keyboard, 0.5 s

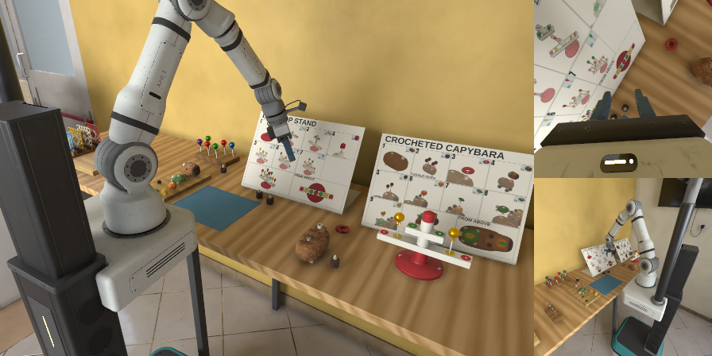R 77 442 1124, 34 94 3, 6 1 -100, 43. Base. Camera 631, 0 43 91, 100 1 0

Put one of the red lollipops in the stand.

> a77 r5 w87 l2
